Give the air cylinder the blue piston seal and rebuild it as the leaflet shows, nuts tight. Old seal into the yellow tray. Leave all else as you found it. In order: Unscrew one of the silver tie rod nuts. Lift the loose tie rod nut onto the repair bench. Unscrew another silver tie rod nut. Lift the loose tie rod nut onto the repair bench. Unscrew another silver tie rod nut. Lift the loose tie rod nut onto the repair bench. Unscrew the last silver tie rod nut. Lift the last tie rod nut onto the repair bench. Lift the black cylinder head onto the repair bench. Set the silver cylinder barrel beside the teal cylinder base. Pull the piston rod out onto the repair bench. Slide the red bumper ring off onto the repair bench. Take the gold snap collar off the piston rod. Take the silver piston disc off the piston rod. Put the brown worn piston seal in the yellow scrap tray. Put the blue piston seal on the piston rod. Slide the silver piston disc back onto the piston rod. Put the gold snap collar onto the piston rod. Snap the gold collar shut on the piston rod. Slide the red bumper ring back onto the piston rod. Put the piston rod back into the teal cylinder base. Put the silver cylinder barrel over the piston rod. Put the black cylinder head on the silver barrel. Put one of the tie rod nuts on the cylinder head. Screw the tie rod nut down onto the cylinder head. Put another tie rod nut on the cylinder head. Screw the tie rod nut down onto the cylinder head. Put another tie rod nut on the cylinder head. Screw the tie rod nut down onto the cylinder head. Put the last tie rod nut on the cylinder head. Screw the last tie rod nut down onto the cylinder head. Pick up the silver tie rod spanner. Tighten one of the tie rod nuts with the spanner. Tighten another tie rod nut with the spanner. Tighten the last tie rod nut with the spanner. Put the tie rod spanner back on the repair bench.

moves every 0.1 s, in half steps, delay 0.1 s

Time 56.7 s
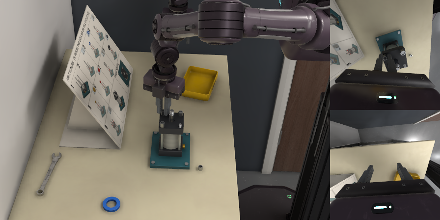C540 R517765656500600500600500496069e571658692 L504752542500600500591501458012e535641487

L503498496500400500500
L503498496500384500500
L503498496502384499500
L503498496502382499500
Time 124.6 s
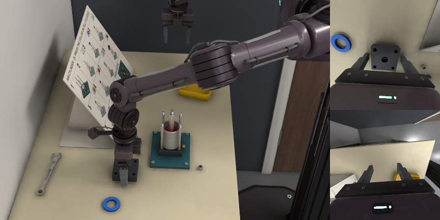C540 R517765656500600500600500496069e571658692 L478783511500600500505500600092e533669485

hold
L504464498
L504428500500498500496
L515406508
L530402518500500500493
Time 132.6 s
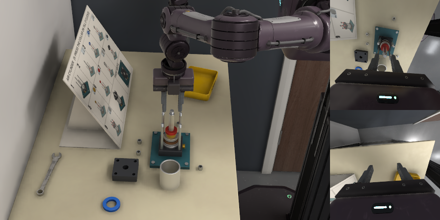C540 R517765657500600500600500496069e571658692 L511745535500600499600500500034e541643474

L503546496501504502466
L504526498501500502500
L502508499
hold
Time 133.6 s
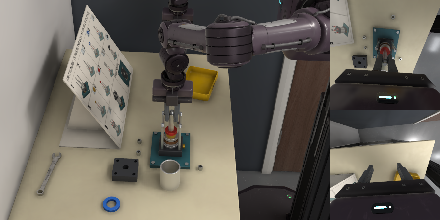C540 R517765656500600500600500496069e571658692 L511753535500600500600500495015e538647476

L503476496
L503450496
L502428499
L503414501
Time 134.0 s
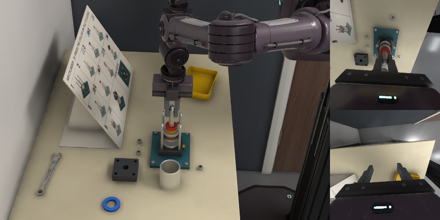C540 R517765656500600500600500496069e571658692 L511746535500600500600500496015e540645475

L503410501
L506412503e517452502
L517424520500492500500e513444516
L534442543500486500500e502454529
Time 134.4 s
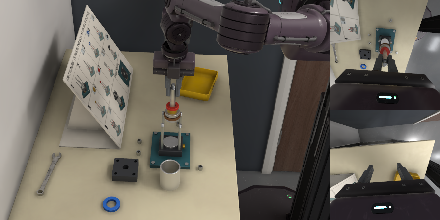C540 R517764656500600500600500496069e571658692 L511727536500600500600500497015e544636473

L548474565500484500500e484478542
L557502578500486500500
L561528581500488500500
L558546576500488500500
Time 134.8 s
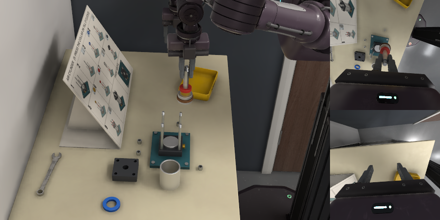C540 R517765656500600500600500496069e571658692 L522724551500600500600500508015e542630482

L550562564502488499500
L542574554502490499500
L535586540500492500500
L527592529501492502500
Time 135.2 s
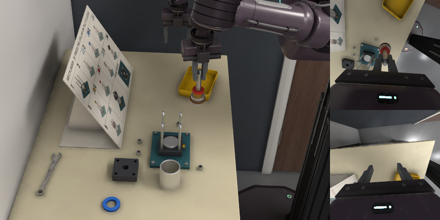C540 R517765657500600500600500496069e571658692 L532739565500600500599500516015e533637496

L516594517503492501500
L510588506502494499500
L504564500500496500500
L501540497500498500519
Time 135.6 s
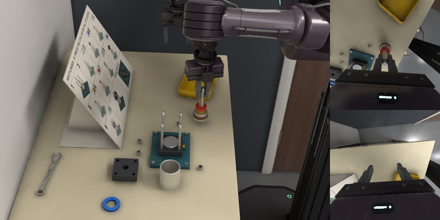C540 R517765657500600500600500496069e571658692 L535760569500600500598500521015e528651505

L501518497
hold
hold
hold
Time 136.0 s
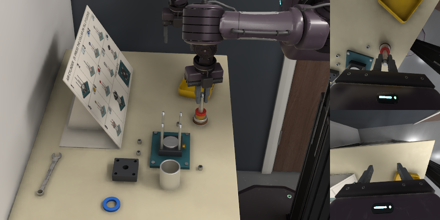C540 R517765656500600500600500496069e571658692 L535764569500600500598500522021e527655507

hold
hold
hold
L503502496515500503506
L503506496531500506512
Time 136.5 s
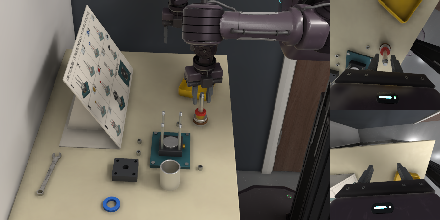C540 R517765656500600500600500496069e571658692 L535764569500600500598500522034e527655507

L504508491536500508500
L506510486536500508503
L506510486536500508500
L506510490536500508500
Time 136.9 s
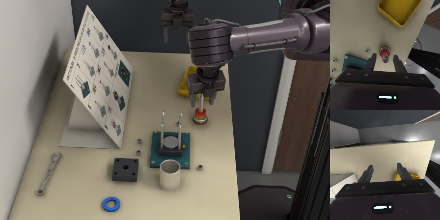C540 R517765656500600500600500496069e571658692 L535766568495597525598500522049e532659487

L503506494536500508500e557542407
L504502495533500507500e561544414
L503500496521500505500
L501500497
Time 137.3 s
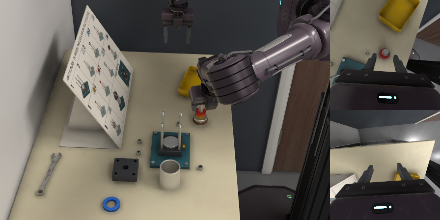C540 R517765656500600500600500496069e571658692 L536767567489586549598500522049e543667467

hold
hold
L502500499501500502500
hold
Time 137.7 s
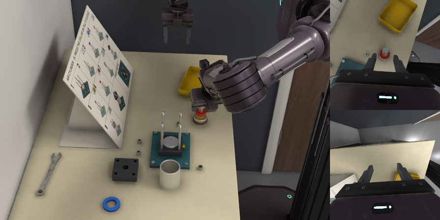C540 R517765657500600500600500496069e571658692 L536767566489585552598500522049e545668466

L503506501500500500500
L499516512
L496526518
L496528518
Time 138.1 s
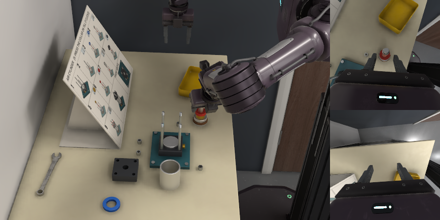C540 R517764656500600500600500496069e571658692 L536769567488585552598500522049e544669467

L499520514
L500508504
L504500498
hold
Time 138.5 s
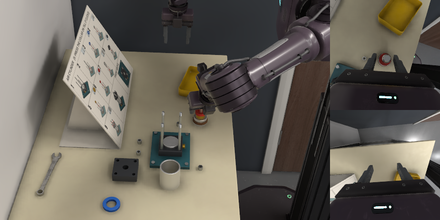C540 R517765657500600500600500496069e571658692 L535774571488585552598500521049e542673471

L502498499500500500483
L502500499
hold
hold
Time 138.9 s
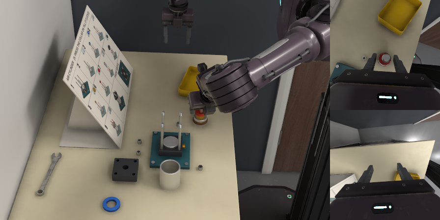C540 R517765656500600500600500496069e571658692 L535774571488585552598500521049e542673471

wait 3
L502498499500500500495
hold
hold
L501480497
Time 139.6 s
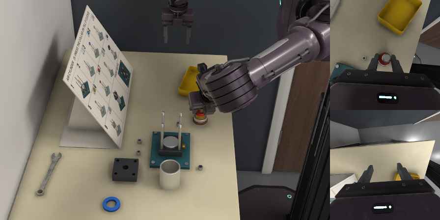C540 R517765656500600500600500496069e571658692 L535774571489585552598500522035e542673471

L501460497
L504440498
L504424498
L502418499
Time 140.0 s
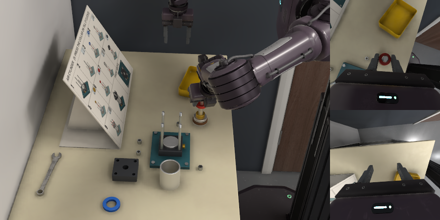C540 R517765656500600500600500496069e571658692 L535763570488585552598500522035e543668469

L497422499500496500500
L477440499496472497500e495466507
L447464499494446497500e476472531
L424498502495438498500
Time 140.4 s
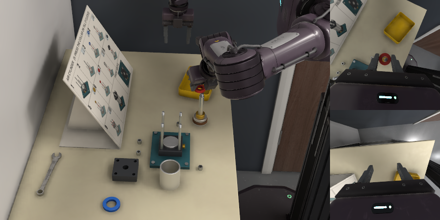C540 R518764656500600500600500496069e571658692 L531749570482586548593499536035e544660467

L412530504497442499500
L417556501498448501500
L429572499502454504500
L447584499503460505500
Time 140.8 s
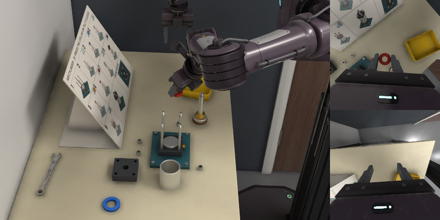C540 R517765657500600500600500496069e571658692 L512757571465587535570500571035e537662477

L464592496503464505500
L478590496503470505500e493558538
L488584495504476503500
L495562496
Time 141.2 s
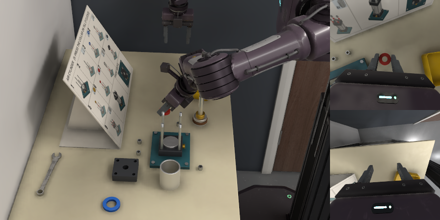C540 R517764656500600500600500496069e571658692 L504776571454585526550500587035e534675485

L503538496501496502514
L504516498
hold
L503500496
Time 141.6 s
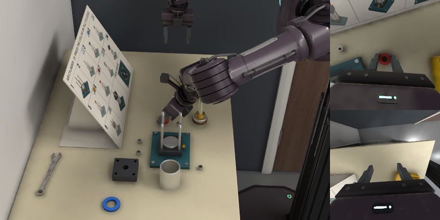C540 R517765656500600500600500496069e571658692 L504784571453585525546500589035e534681488

hold
hold
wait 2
R507500471484492495500 L513464491500502500500
R514502441467482488500 L526430484500504500500
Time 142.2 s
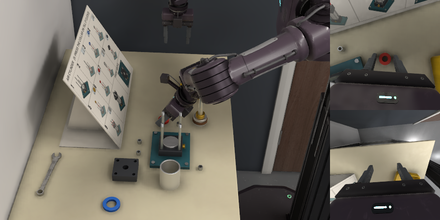C540 R517765656500600500600500496069e571658692 L504784571453585525546500589049e535681488

R519504413464480487500 L525406482499510498500
R523506393466482491500 L523396483499516498497e508436460
R523508386468484492500 L524394481498520496500
R523508386471486493500 L530398475496522497500
